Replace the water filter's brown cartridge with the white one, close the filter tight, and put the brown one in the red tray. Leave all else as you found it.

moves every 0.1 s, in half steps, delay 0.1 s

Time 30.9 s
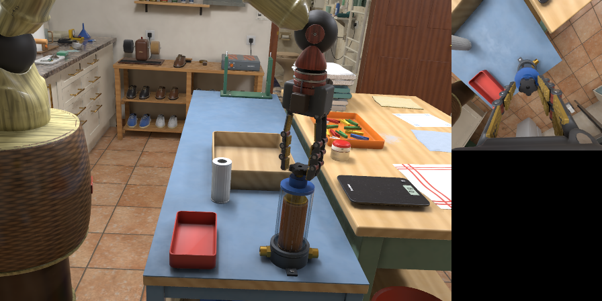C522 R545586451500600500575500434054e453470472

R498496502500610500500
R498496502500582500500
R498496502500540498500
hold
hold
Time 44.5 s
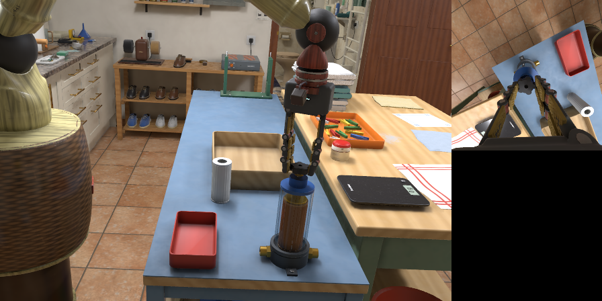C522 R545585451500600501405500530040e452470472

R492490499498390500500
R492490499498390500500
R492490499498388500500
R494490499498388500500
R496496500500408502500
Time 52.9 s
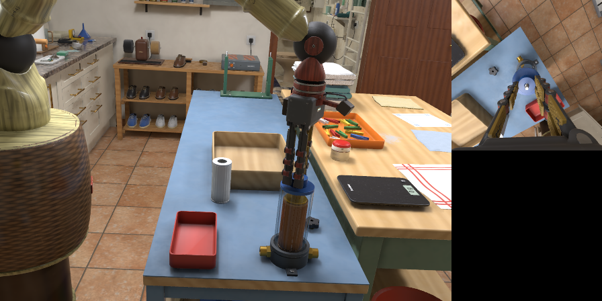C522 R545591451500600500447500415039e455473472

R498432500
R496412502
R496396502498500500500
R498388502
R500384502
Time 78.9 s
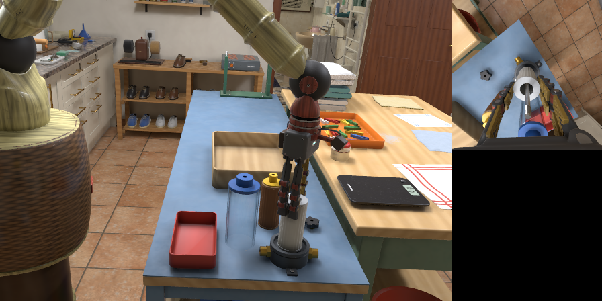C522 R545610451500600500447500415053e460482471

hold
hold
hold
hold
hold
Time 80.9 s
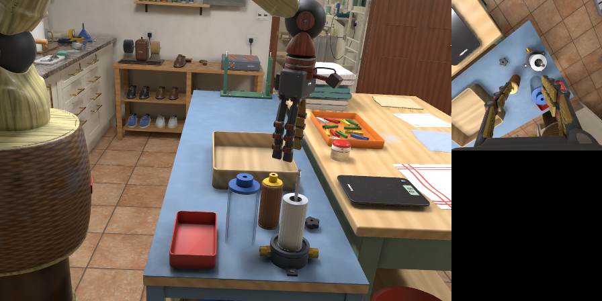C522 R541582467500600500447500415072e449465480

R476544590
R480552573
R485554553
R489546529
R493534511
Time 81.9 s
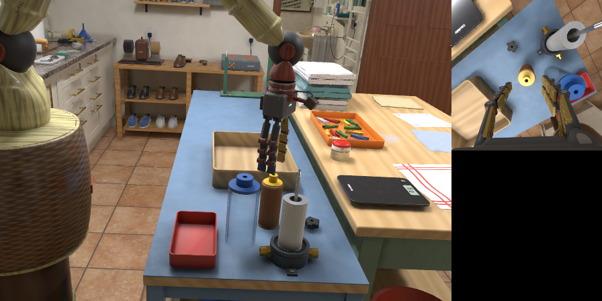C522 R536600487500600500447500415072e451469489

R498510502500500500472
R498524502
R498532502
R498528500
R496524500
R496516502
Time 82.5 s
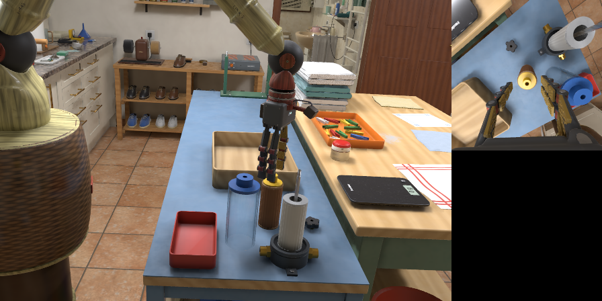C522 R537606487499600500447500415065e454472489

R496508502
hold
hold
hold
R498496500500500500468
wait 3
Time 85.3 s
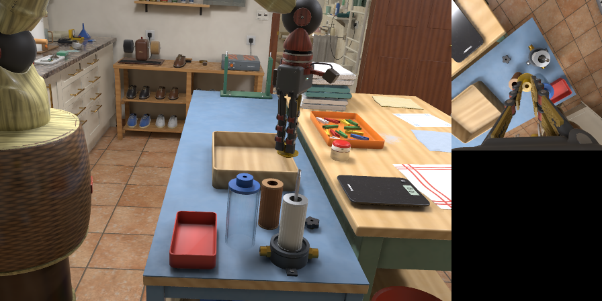C522 R541579467500600501447501415019e448463480

R512484435498500500500
R508500453
R504510472
R499516488
R496514498
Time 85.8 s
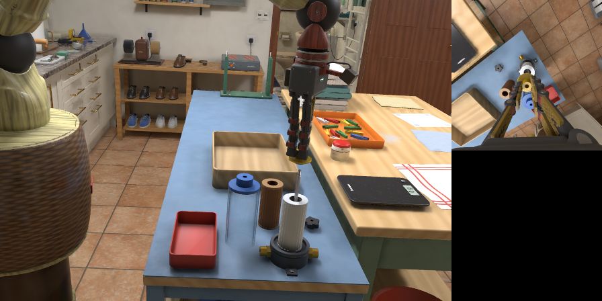C522 R545577451500600501447501415019e450467473

hold
hold
hold
R498498502
R500500502
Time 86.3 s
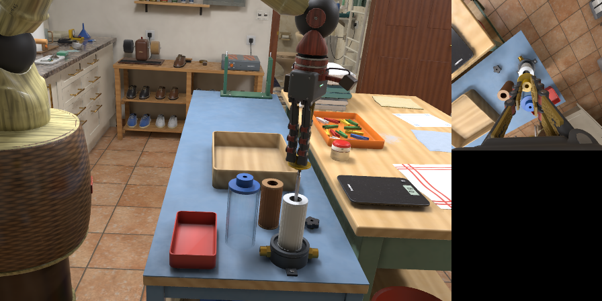C522 R544579451500600500447500415019e451467473

R500504502
R500504502
R498506502
R496506502
R496508502
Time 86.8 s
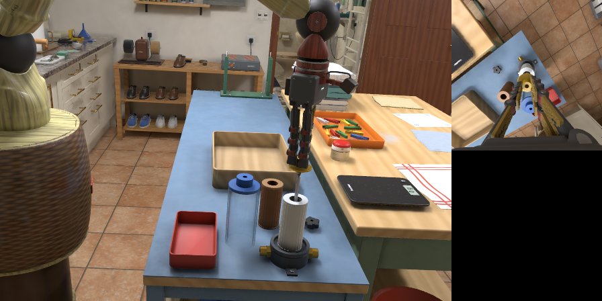C522 R545581451500600500447500415019e452468473

R496508502
R498508502
R498508502
R498508502
R496508502
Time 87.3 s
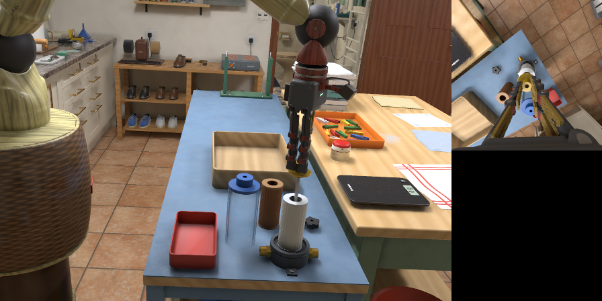C522 R545584451500600500447500415019e452470472

R496508502
R496508502
R496508502
R496508502
R498506502
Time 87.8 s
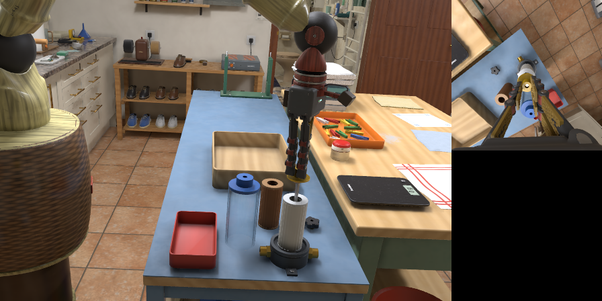C522 R545587451500600500447500415019e453471472

R498506502
R498506502
R498508502
R496508502
R496508502
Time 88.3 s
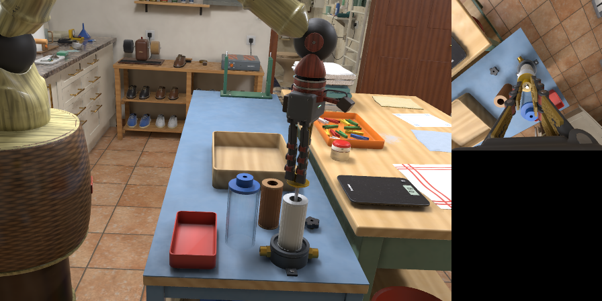C522 R545590451500600500447500415019e454472472

R498506502
R498506502
R496508502
R496508502
R496508502
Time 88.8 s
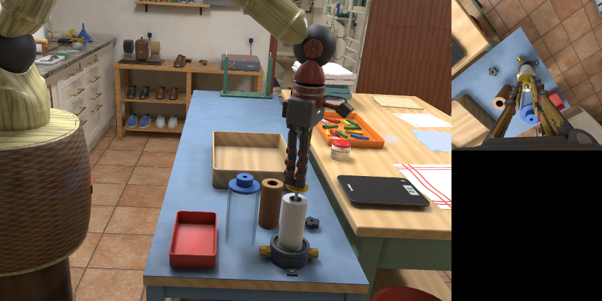C522 R545593451500600500447500415019e455473472

R498508502
R498508502
R498508502
R496506502
R496506502
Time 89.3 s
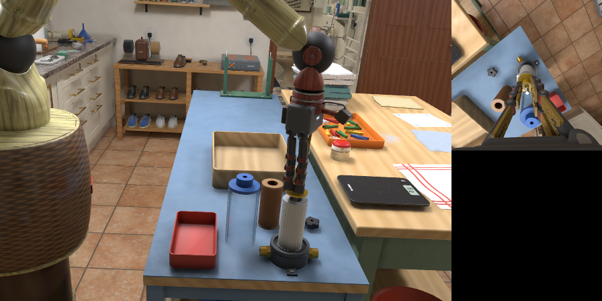C522 R545596451500600500447500415019e456475472

R496506502
R496508502
R498508502
R498508502
R498504502
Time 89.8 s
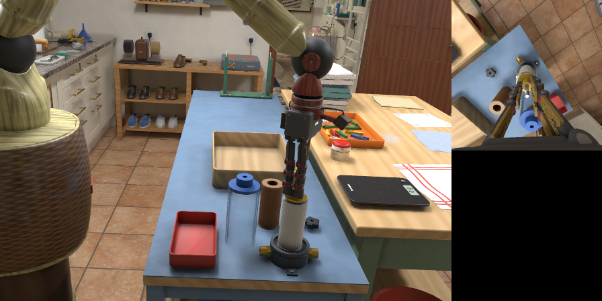C522 R545599451500600500447500415019e457476471

hold
hold
R496498502500500500539
hold
hold
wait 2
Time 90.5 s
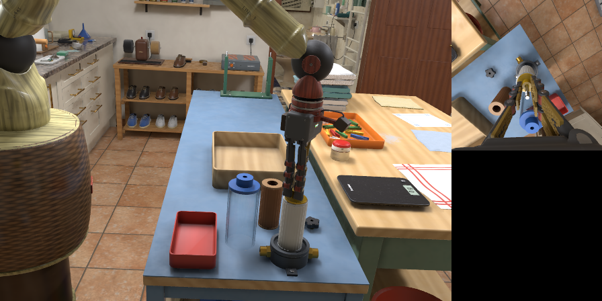C522 R545600451500600500447500415020e457477471

hold
hold
hold
hold
hold
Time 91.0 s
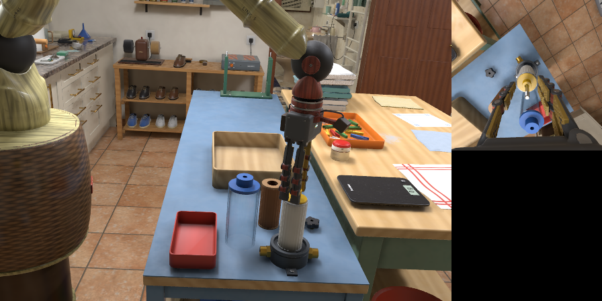C522 R545600451500600500447500415058e457477471

R498488500
R498470500
R498448502
R498430502
R496424502
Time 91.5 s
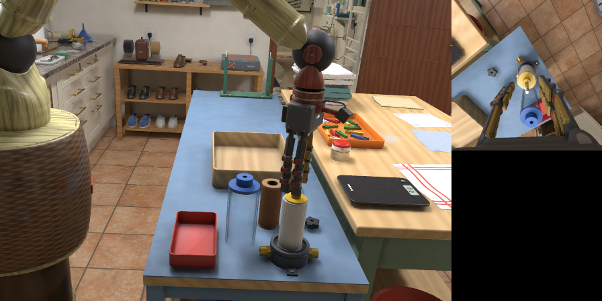C522 R545593451500600500447500415058e455474472

R496432502
R487448507
R473466516
R452480526
R431492536
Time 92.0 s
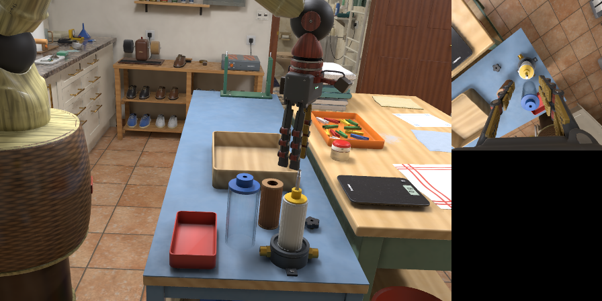C522 R541580453500600500447500415058e450466473

R414506543
R408520546
R416530543
R435536535
R458536522
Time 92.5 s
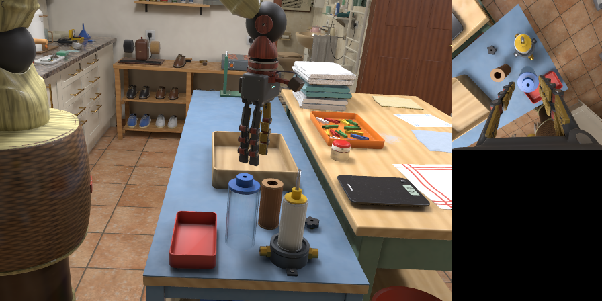C522 R520585464501600500447500415058e437456479

R479532510
R492520503
hold
R496498502
hold
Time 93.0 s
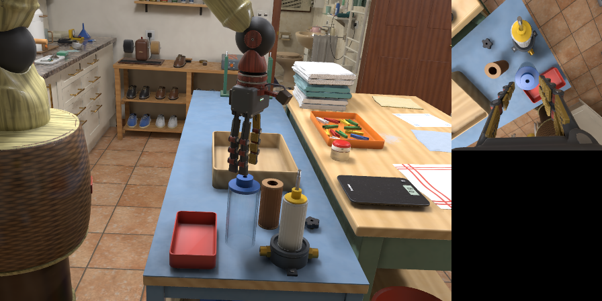C522 R517592465500600500447500415058e436457480

hold
R496508500
R496522498
R496530498
R498526500
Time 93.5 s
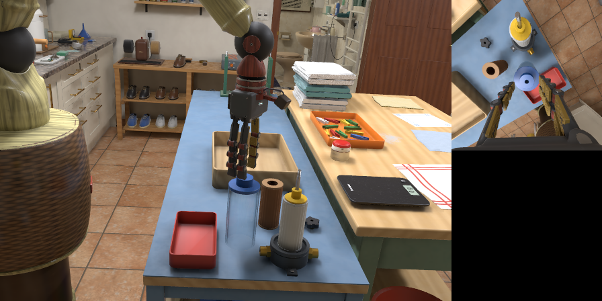C522 R516595465500600500447500415058e438458480

R498520502
R496516502
hold
hold
R498496502
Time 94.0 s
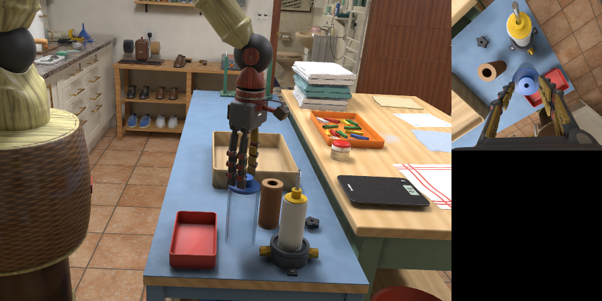C522 R516600465500600500447500415058e440461479

hold
R498498502500500500470
hold
hold
hold
hold
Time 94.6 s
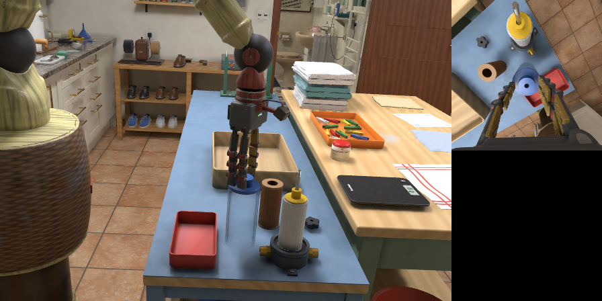C522 R517600465500600500447500415054e440461479

hold
hold
hold
hold
hold
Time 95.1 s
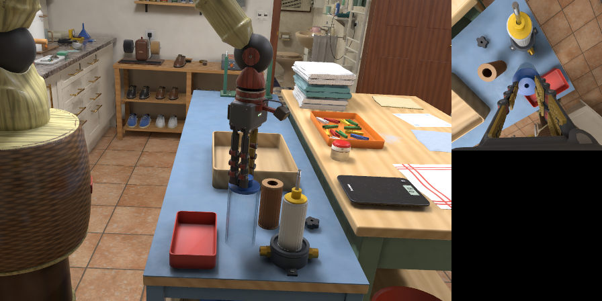C522 R517600465500600500447500415039e440461479

R496492502
R496478502
R498458500
R498432500
R498410502
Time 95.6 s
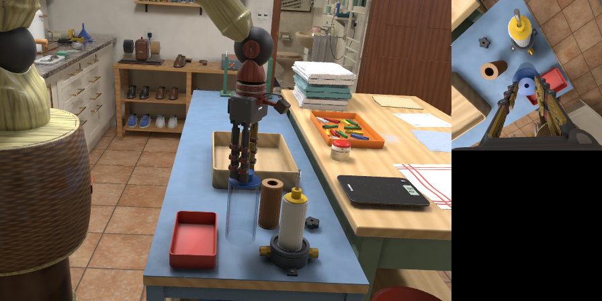C522 R516595465500600500447500415038e438459479

R500394502
R498388502
R498384500
R500386500
R502394498
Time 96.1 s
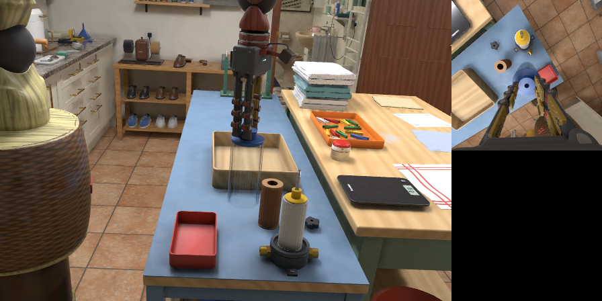C522 R516568465500600500447500415038e427449481

R510404495
R529414486
R552418474
R571430464
R582442459
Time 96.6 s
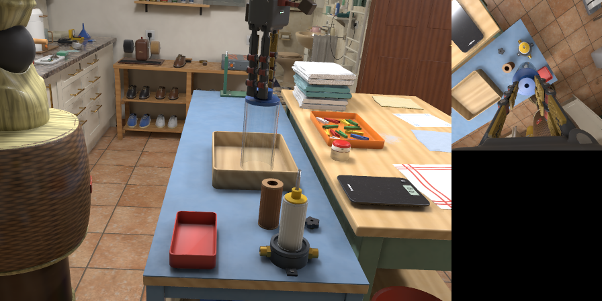C522 R524545461499600500447500415038e425446481

R580458459
R571472464
R553490472
R534508483
R513530493
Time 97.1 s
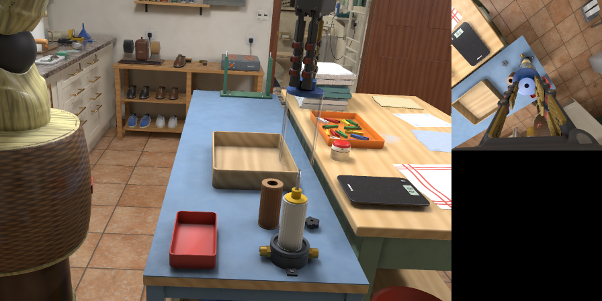C522 R544538451499600501447500415038e441455475

R500550500
R496574502
R498590502
R498604502
R498604502
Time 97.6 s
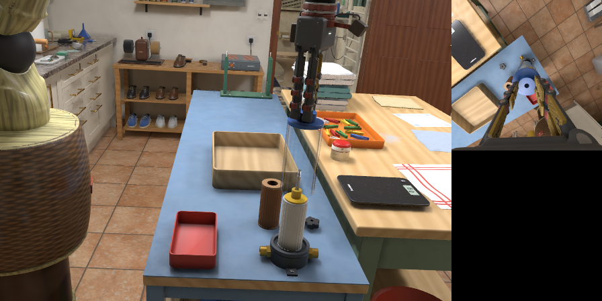C522 R545557451500600500447500415038e446460474

R494594503
R494576503
R494552501
R496534502
R498512502
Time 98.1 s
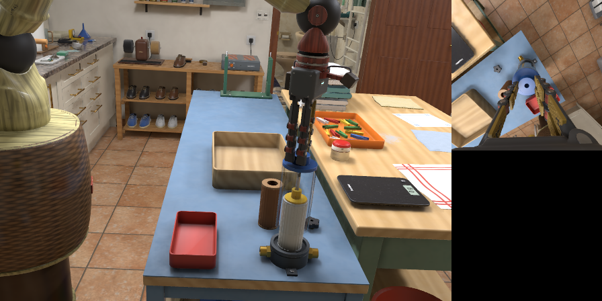C522 R545579451500600500447500415038e451467473

R498500502
hold
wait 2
R498498502
R498500502
R498502502
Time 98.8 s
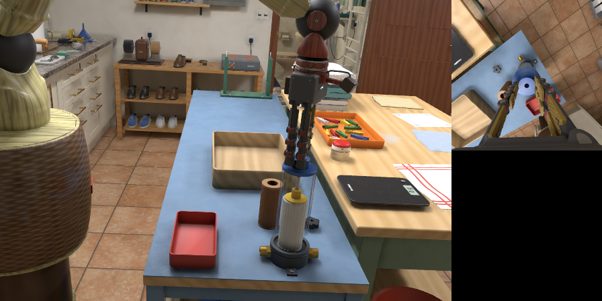C522 R545580451500600500447500415038e451468473

R498504500
R496506502
R496506502
R496506502
R496506502
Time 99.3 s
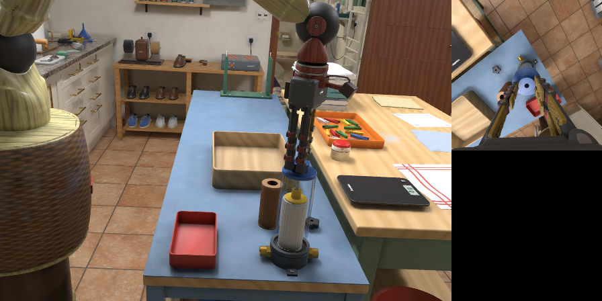C522 R545583451500600500447500415038e452469472

R496506502
R498506502
R498506502
R498506502
R496504502
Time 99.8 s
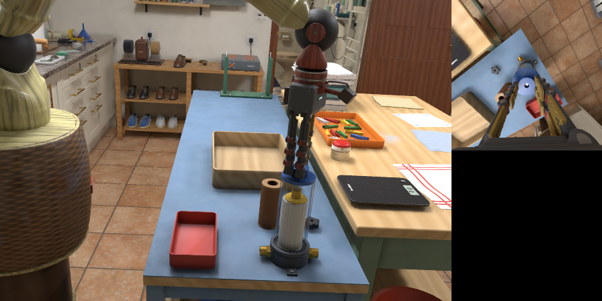C522 R545586451500600500447500415038e453470472

R496504502
R496504500
R498504500
R498504502
R498504502
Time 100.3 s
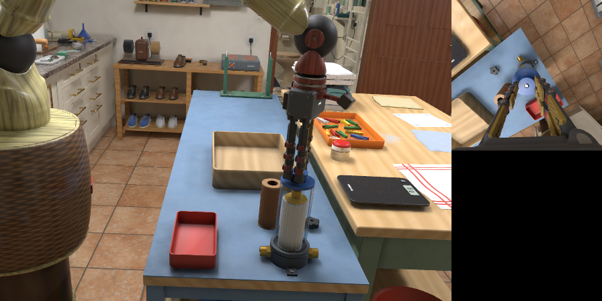C522 R545588450500600500447500415038e454472472

hold
hold
R498494502
hold
R496496502
R496500502
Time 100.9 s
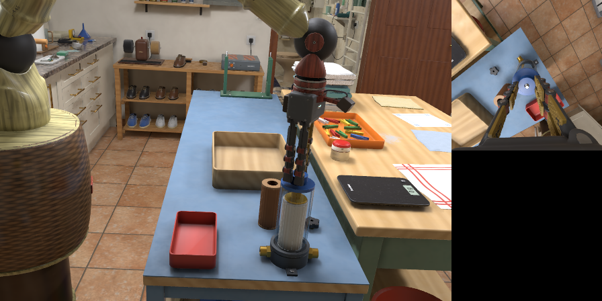C522 R545590451500600500447500415038e454472472

R496504502
R498504502
R498502502
hold
R496498502
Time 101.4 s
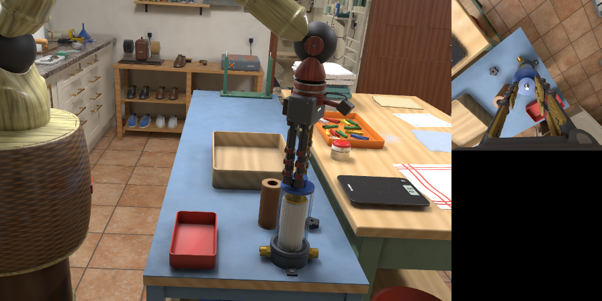C522 R545591451500600500447500415038e455473472

hold
hold
R496500502500500500520
hold
hold
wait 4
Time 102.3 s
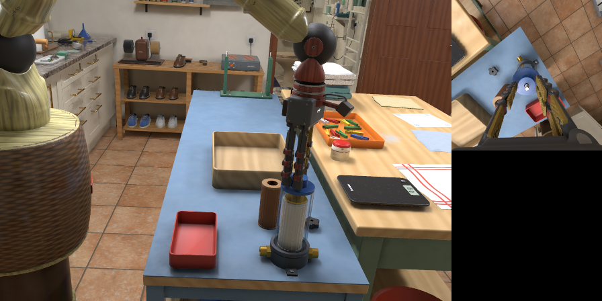C522 R545592451500600500447500415050e455473472

hold
R498486500
R498468500
R500450502
R499438506
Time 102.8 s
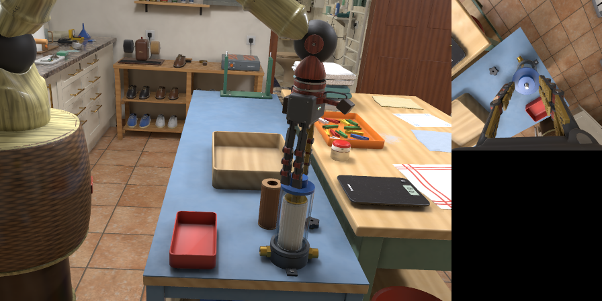C522 R545589450500600500447500415059e454472472

R505444516
R513462531
R526490550
R538516570
R543538580
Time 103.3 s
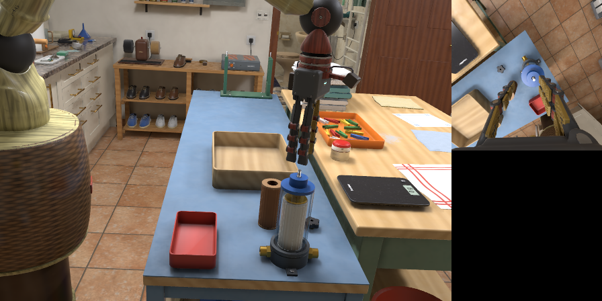C522 R548579456500600500447500415059e453469475

R543552582
R541562578
R538570574
R533580565
R527588555
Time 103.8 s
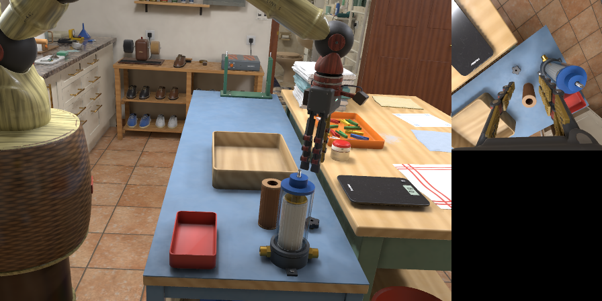C522 R560594477499600500447499415059e465483484

R519596540
R510602525
R501600510
R498586502
R496566500
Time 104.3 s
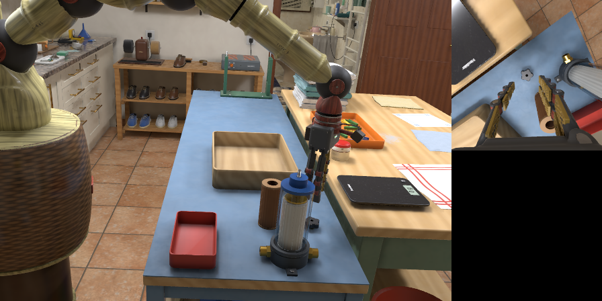C522 R566620486499600500447499415059e474501488

R496544500
R496524500
hold
hold
hold
